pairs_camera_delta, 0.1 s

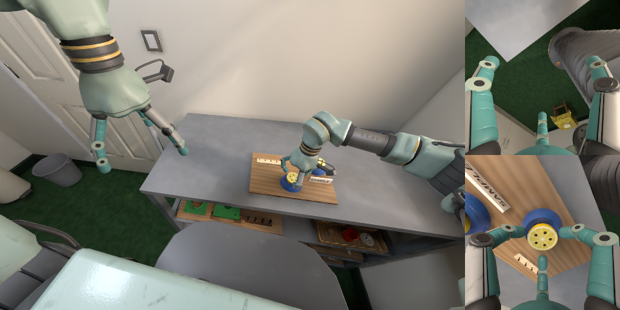R 243 84 608, -1 67 74, -97 18 -17, 59, tips 0 -38 141, 33 18 138, -32 19 138. L -181 -24 325, 0 67 74, 98 16 -15, 142, tips 0 82 147, 71 -41 147, -71 -41 147. Base. Camera 1431, 0 -67 -74

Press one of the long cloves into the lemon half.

R: position x=+0 y=-11 z=-13 rotation rx=-0.1 ry=+0.0 rz=+0.0 grip=+1 thumb thumb_x=+0 thumb_y=+0 thumb_z=-2 index index_x=+1 index_y=+1 index_z=+2 middle middle_x=-1 middle_y=+1 middle_z=+2 | L: rotation rx=+0.0 ry=+0.1 rz=+0.0 | base forward=+0 left=+0 turn_left=+0.0
